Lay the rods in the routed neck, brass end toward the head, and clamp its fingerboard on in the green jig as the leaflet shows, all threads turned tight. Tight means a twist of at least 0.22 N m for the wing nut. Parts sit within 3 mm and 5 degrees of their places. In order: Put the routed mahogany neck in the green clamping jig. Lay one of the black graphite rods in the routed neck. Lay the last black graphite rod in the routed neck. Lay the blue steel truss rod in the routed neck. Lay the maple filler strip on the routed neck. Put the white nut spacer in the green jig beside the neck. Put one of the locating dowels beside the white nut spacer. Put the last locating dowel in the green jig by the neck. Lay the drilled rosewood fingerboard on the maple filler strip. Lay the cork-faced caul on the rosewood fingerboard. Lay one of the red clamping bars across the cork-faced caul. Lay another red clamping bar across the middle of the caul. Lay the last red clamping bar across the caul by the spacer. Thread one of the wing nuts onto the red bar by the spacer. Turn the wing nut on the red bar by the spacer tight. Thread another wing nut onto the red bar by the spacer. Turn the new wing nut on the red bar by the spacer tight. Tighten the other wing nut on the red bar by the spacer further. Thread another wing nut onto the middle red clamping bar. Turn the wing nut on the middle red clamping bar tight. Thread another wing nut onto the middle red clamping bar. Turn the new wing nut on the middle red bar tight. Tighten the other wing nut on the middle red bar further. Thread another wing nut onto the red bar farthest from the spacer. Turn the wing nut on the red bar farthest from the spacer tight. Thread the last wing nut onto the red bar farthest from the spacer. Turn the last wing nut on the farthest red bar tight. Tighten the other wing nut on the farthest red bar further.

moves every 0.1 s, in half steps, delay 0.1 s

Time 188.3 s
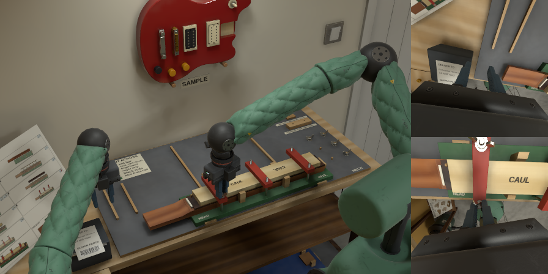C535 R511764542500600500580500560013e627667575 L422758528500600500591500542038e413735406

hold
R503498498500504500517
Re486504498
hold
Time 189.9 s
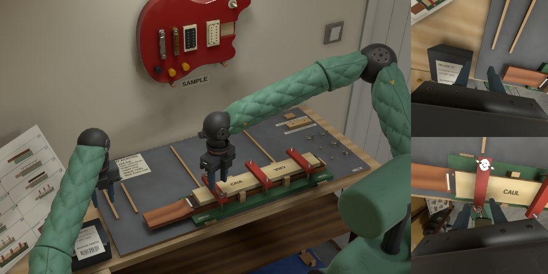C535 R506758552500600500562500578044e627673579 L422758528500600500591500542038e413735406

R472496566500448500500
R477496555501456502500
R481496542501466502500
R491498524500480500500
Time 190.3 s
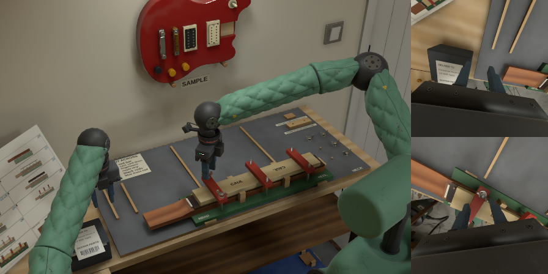C535 R501758564500600500535500594044e624681583 L422758528500600500591500542038e413735406

R497498512500490500500
R500502503
R503502500
R503506498
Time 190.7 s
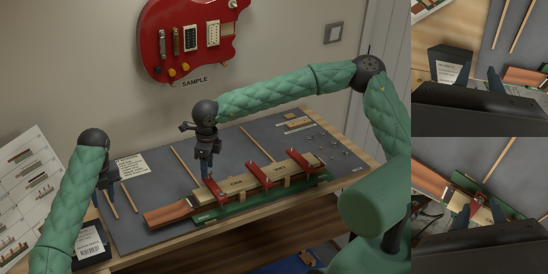C535 R500759565500600500531500595044e624682584 L422758528500600500591500542038e413735406

R504512499
R502518499
R502520499
R503516498
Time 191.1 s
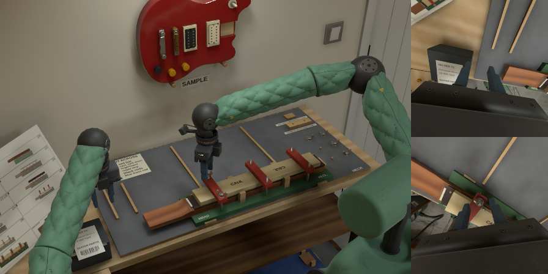C535 R500763565500600500531500595044e623684585 L422758528500600500591500542038e413735406

hold
R504498499501500502460
R503496500501500502460
R502496499500500500460
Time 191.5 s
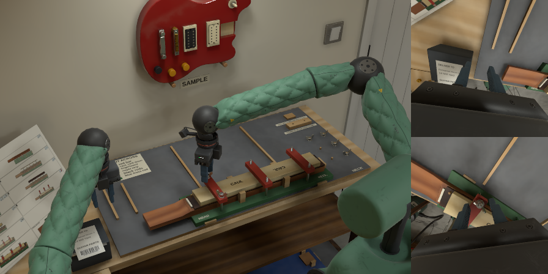C535 R500764565500600500531500595033e623684585 L422758528500600500591500542038e413735406

R502498499500500500467
hold
hold
R503498498500524500500
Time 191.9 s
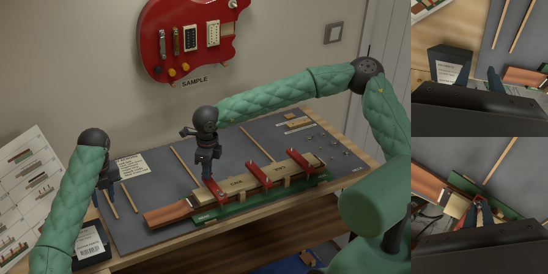C535 R500764566500600500531500595012e623684585 L422758528500600500591500542038e413735406

R503498498500568500500e483476480
R502498499500602500500
R502498499500616500500
R502498499500618500500e476454461
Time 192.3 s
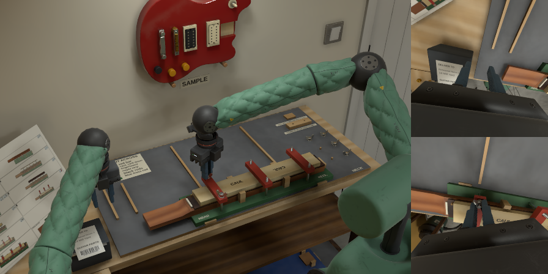C535 R500764565500600500580500560012e622676580 L422758527500600500591500542038e413735406

R502498499500618500500
R503498498500616500500
R503498498500618500500
R503498498500618500500e466452445
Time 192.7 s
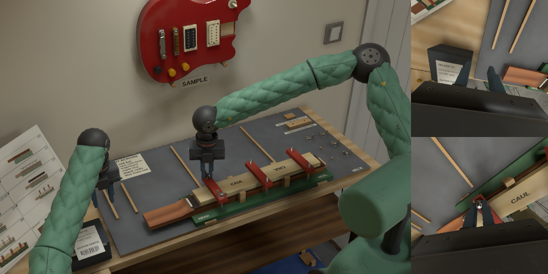C535 R500764565499600500599501483012e620665571 L422758528500600500591500542038e413735406

R503496498500620500500
R503496498500592500500
R504496499499550498500
hold
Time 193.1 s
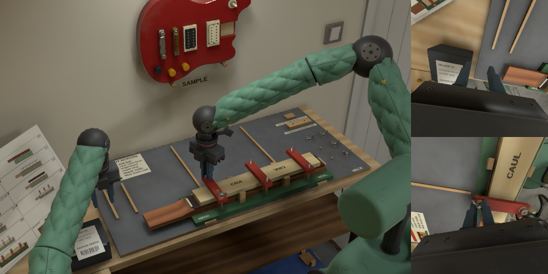C535 R500764565499600500570500429013e616656561 L422758528500600500591500542038e413735406

hold
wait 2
R503496498500502500517
hold
hold
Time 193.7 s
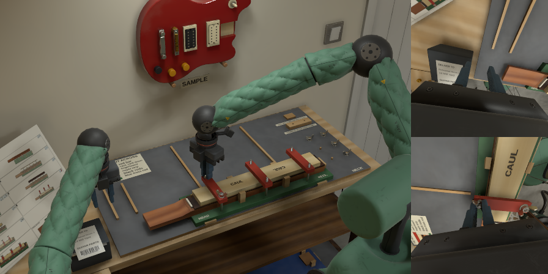C535 R500764565499600500570500428013e616656561 L422758528500600500591500542038e413735406

hold
hold
hold
R503494500
R503488500
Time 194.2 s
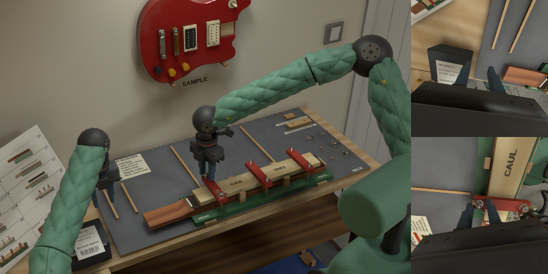C535 R500764565500600500569500428030e616656561 L422758528500600500591500542038e413735406

R504478499
R503470498
R510470503500502500500
R518478511
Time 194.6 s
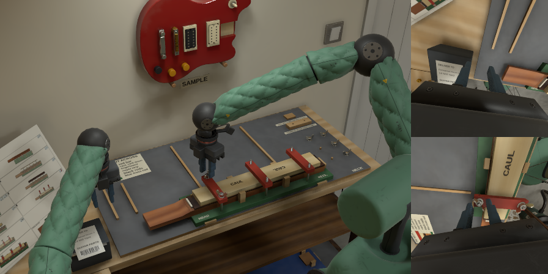C535 R500760565500600500569500428030e618654560 L422758528500600500591500542038e413735406

R532488523500502500500
R549494535500504500500
R569498551500506500500
R587504565500508500500
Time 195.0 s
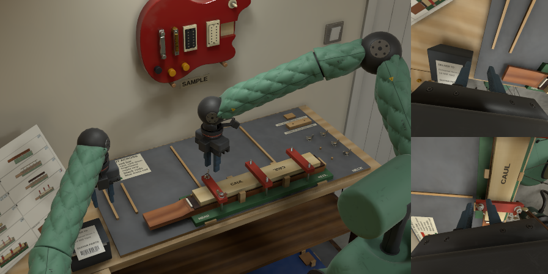C535 R507758571500600500567500426030e627653562 L422758528500600500591500542038e413735406

R600506573500508500510
R605504579500510500500e581524541
R609502581500510500500e593540553
R610502583500510500500e599554558
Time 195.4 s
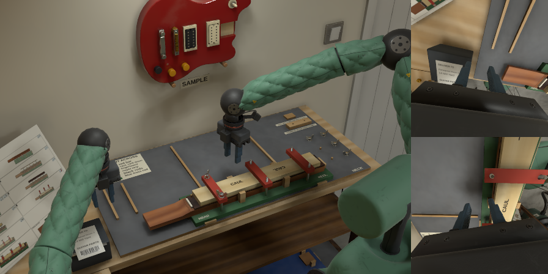C535 R527759587499600500562500422040e647657570 L422758528500600500591500542038e413735406

R607512579502508499500e596564558
R607526582502510499500e598582564
R608542584500510500500e597592562
R607554582500510500500e592598556
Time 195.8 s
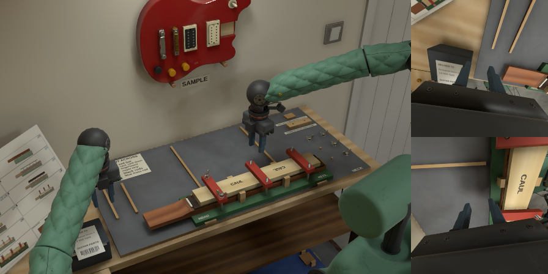C535 R548763604499600500557500418040e670671581 L422758528500600500591500542038e413735406

R607552579500508500500e585592543
R607536579502508499500e586590535
R609518581502510499500e582572519
R609512581500510500500e577568512
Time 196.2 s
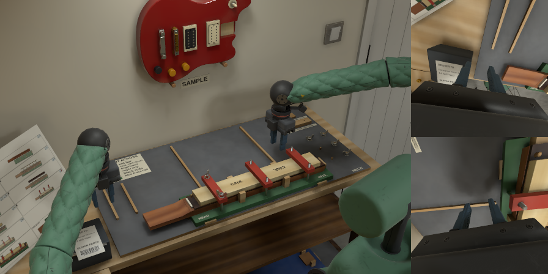C535 R570773621499600500552500414040e691687587 L422758528500600500591500542038e413735406

R603510577500510500500e570568510
R597510575500508500500
R588510567502508499500
R573506553502506499500
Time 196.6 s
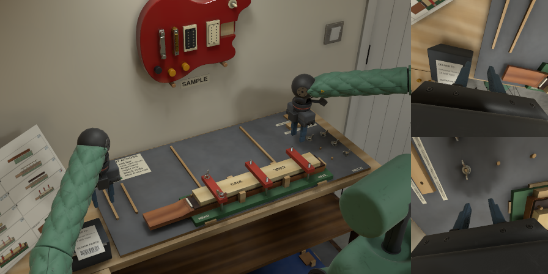C535 R590775637499600500546500411040e707698586 L422758528500600500591500542038e413735406

R550502537502504499500
R532502523
R517500510500502500500
R510500503
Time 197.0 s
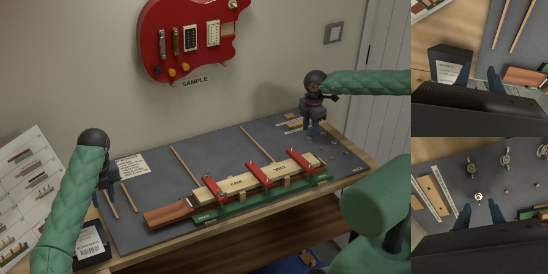C535 R599777644500600500544500410040e711700586 L422758528500600500591500542038e413735405

hold
hold
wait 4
R500496500
hold
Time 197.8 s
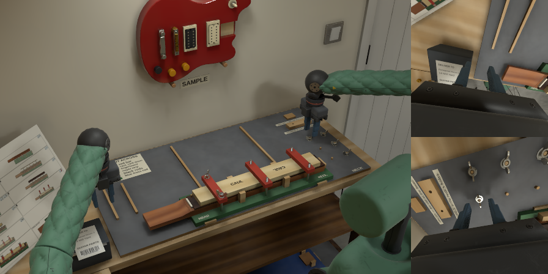C535 R600777645500600500543500410040e711700586 L422758528500600500591500542038e413735406

hold
hold
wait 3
R504508499500500500486
R504518499
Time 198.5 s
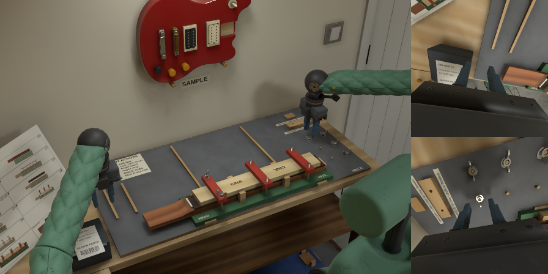C535 R600777645500600500543500410040e711701586 L422758528500600500591500542038e413735406

R503524498
R502524499e488522514
R502522499e492532516
R503522500e495536516
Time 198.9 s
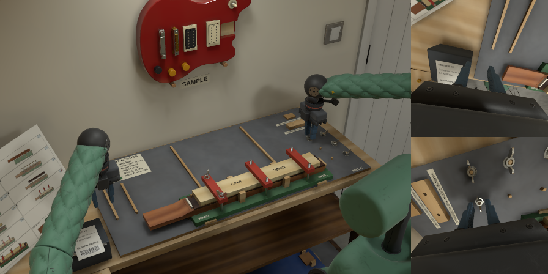C535 R600782645500600500543500410026e711704587 L422758528500600500591500542038e413735406

R504514499
R502504499500500500474
hold
hold
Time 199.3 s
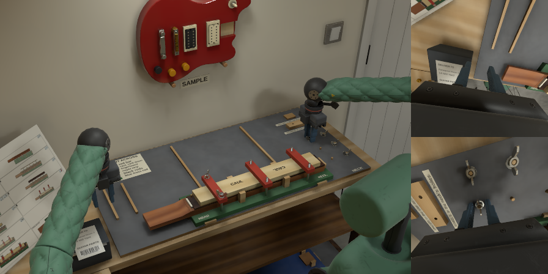C535 R600784645500600500543500410014e711707588 L422758528500600500591500542038e413735405

hold
R504496499
R504488499
R504478499
R502472499
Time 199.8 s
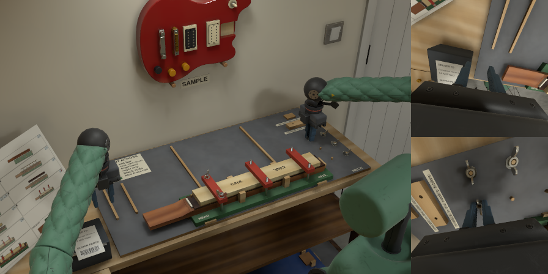C535 R600783645500600500543500410013e712706587 L422758528500600500591500542038e413735406

R502472499
R499480496500496500500
R495488494500490500500
R486496485500480500500
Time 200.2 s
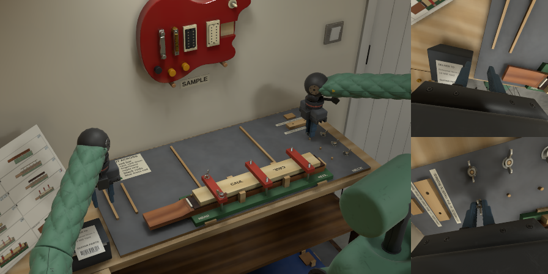C535 R599779644500600500545500411013e711705587 L422758528500600500591500542038e413735405

R478498474500468500500
R466498461500450500500
R454494452500438500500e466500515
R444488442500424500500e459496516
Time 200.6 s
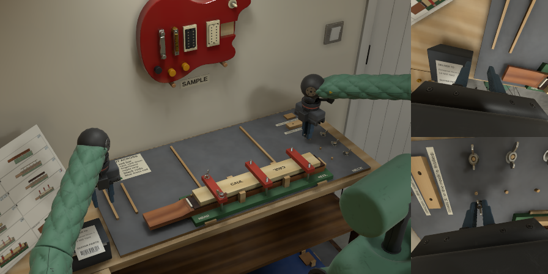C535 R593779639500600500568500426013e708705589 L422758528500600500591500542038e413735405

R439480439498416501500e455496516
R435474434498412501500e453498518
R436468435500412503500e450494517
R434464432501410502500
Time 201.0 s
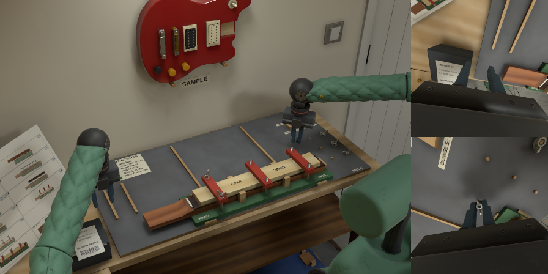C535 R580775626500600500597500476013e701703591 L422758528500600500591500542038e413735406

R435464434500410500500
R435464434500410500500
R435466434498410501500e438498517
R435464434498410501500e435492514
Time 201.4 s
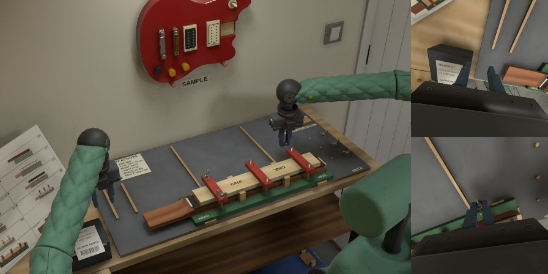C535 R567768612500600500592500540013e690701593 L422758528500600500591500542038e413735406

R437460433500410500500
R435450431500410500500
R435444434500410500500
R436446435498412501500e424492509
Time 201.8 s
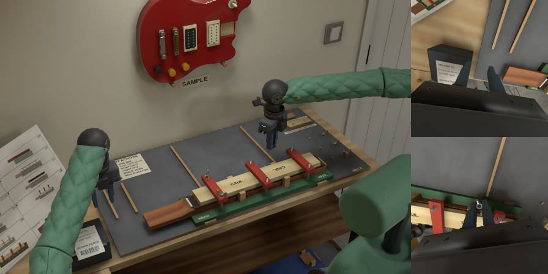C535 R553759599500600500550500587013e678699595 L422758528500600500591500542038e413735406

R441456439498418501500e429496509
R450470447498430501500e436502508
R459486456501440502500e442510509
R470494467501456502500e456510508
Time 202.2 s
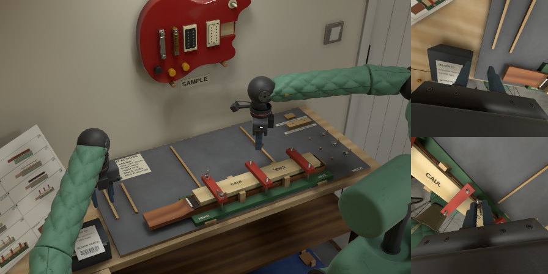C535 R541752587500600500497500600013e666698596 L422758528500600500591500542038e413735406

R482498479500472500500
R492500489498484501500
R499502496
R503504498
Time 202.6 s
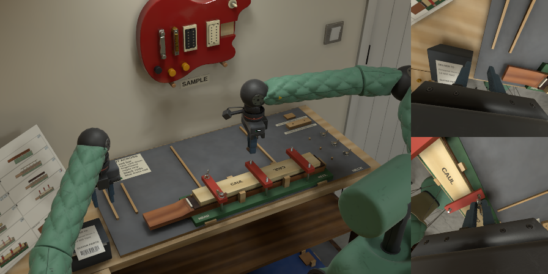C535 R537752583500600500478500598013e663699597 L422758528500600500591500542038e413735406

R503504498
hold
hold
hold
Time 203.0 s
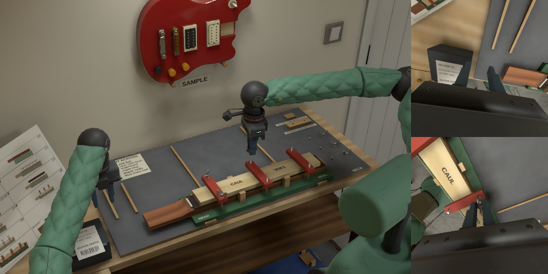C535 R537753583500600500478500598013e663699597 L422758528500600500591500542038e413735406

hold
R503498500
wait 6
R503508498
R503520498
R503528498
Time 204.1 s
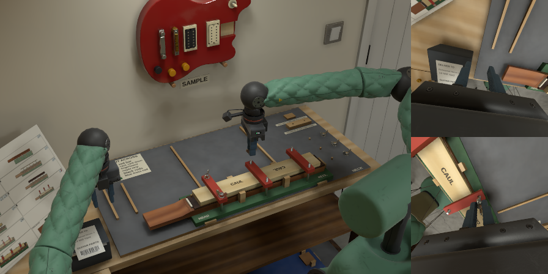C535 R537756583500600500478500598013e663700597 L422758528500600500591500542038e413735406

R502528499
R502524499
R503518498
R503516498
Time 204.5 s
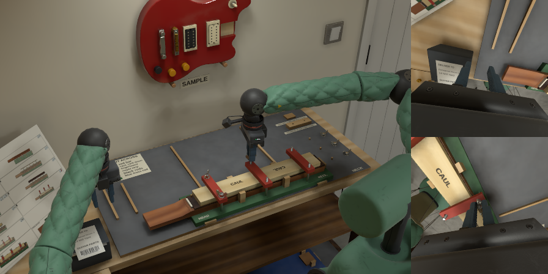C535 R537761583500600500478500598013e663703598 L422758528500600500591500542038e413735406

R504516499500506500500
R503510500500544500500e488492497
R502500499500586500500e488474491
R502498499500610500500
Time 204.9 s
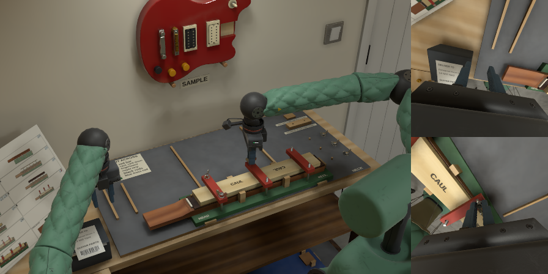C535 R537763583500600500508500600013e663700597 L422758528500600500591500542038e413735406

R502498499500614500500
R502498499500616500500e486466485
R502498499500608500500
R502498499500572500500
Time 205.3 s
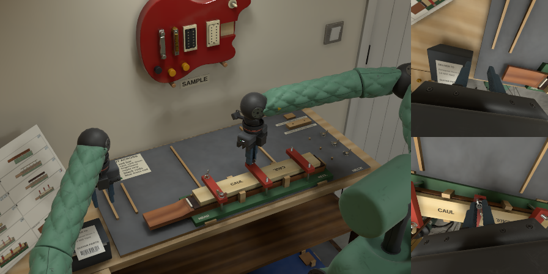C535 R537763583500600500577500564013e663693594 L422758528500600500591500542038e413735406

hold
hold
hold
R502498499500500500533
hold
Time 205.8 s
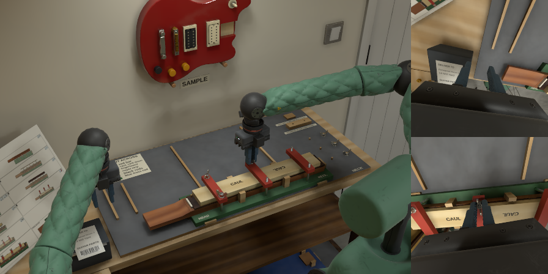C535 R537763583500600500585500553013e663692594 L422758528500600500591500542038e413735406

hold
hold
R504496499
hold
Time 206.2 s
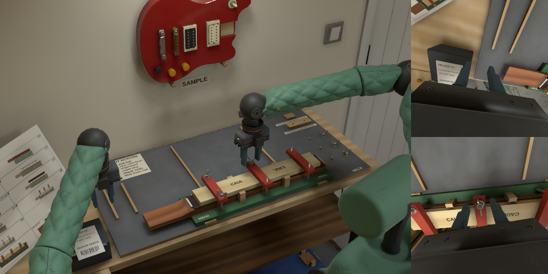C535 R537764583500600500584500554046e663692594 L422758528500600500591500542038e413735406

R504492499
R502486499
R497484492
R487486480
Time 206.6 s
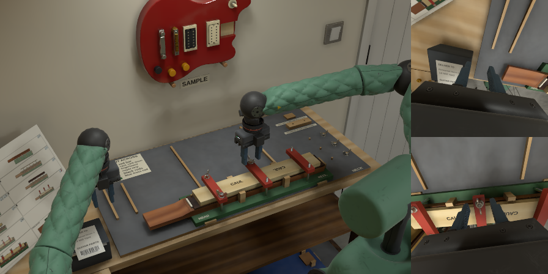C535 R537762583500600500584500554046e662691593 L422758528500600500591500542038e413735406

R483490460500494500500
R484494442500484500500
R484496449500476500500
R479496476500472500500e462506503
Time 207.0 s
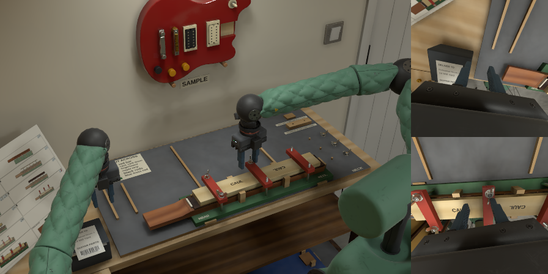C535 R533761574500600500579500561046e657690593 L422758528500600500591500542038e413735406

R476498505500472500500
R481498524500472500500
R489498536500472503500
R498498544500472503500
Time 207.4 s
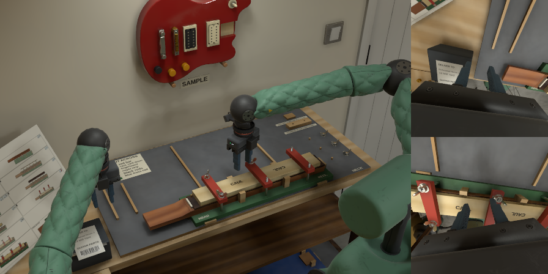C535 R529761577500600500565500576046e654692594 L422758528500600500591500542038e413735406

R512498539500472500500
R528498524500472500500
R540496503501472502500
R545496486501472502500
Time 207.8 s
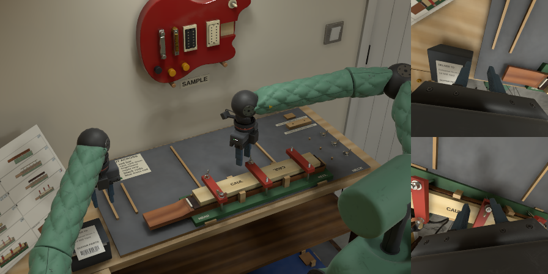C535 R532761582500600500549501587046e659696596 L422758528500600500591500542038e413735406

R544496469502474499500
R543496458502474499500e518504501
R529496453500474500500e508502501
R510498457500472500500e490504503
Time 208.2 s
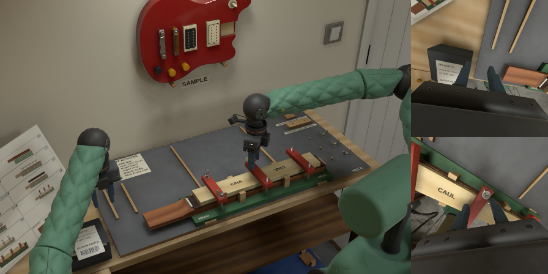C535 R540761575499600501531500595047e665696596 L422758528500600500591500542038e413735406

R490498470499472498500
R478498487499472498500
R470498503497474500500
R465498516498474501500
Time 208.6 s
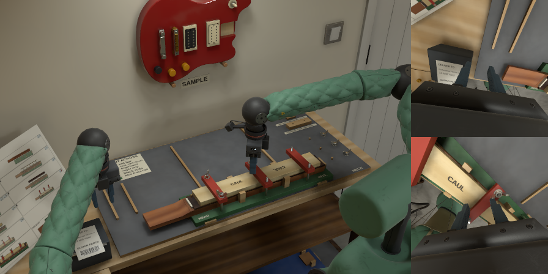C535 R536761572500600500512500599046e660697596 L422758528500600500591500542038e413735406

R469498526498472501500
R482498536501472502500
R504498535501472502500
R526498528501472502500
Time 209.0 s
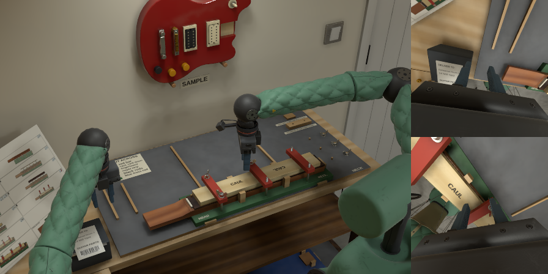C535 R532761578500600500492500600046e657701598 L422758528500600500591500542038e413735406

R542498516500472500500
R551498504500474500500e537512502
R554496492500474500500
R556496481500472500500
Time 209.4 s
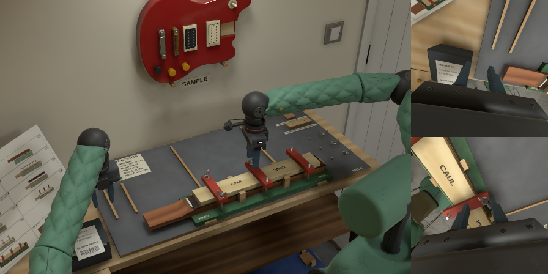C535 R541761580500600500473500596046e666703598 L422758528500600500591500542038e413735406

R540498473500472500500
R519498468500474500500
R494496472500474500500
R476498481500472500500
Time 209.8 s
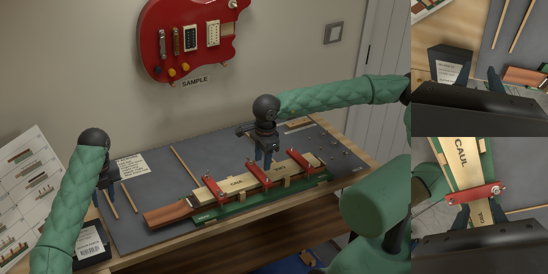C535 R545761575499600500455500589046e669705598 L422758528500600500591500542038e413735406

R464498492500472500500
R454498499500472500500
R462498509500472500500e452510506
R478498524500472500500e469512506
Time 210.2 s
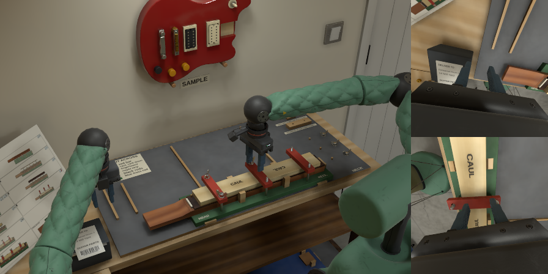C535 R537761574500600500438500579046e661706599 L422758528500600500591500542038e413735406

R501496534500472500500
R522498536500472503500
R522498529501480502500
R505500524500490500500
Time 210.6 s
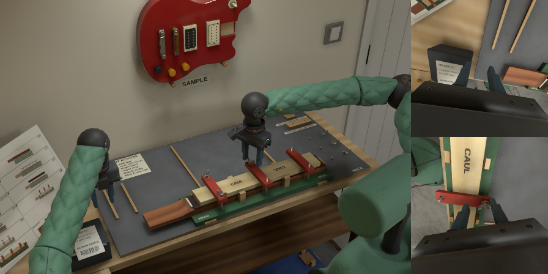C535 R539761581500600500425500566046e664708600 L422758528500600500591500542038e413735406

R490500517
hold
hold
hold
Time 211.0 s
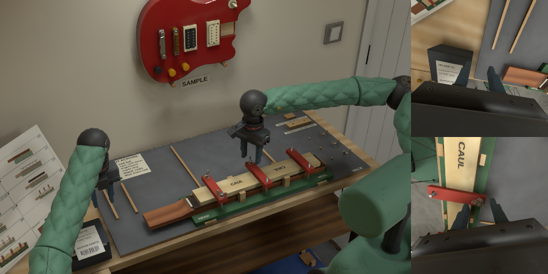C535 R537761583500600500424501565046e663709601 L422758528500600500591500542038e413735406

hold
hold
R502492499
R502484499
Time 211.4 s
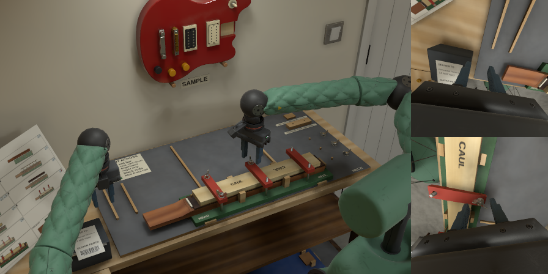C535 R537761583500600500424500565046e663709600 L422758528500600500591500542038e413735406

R502480499
R504480499
R515486504501502502500
R530492510501504502500
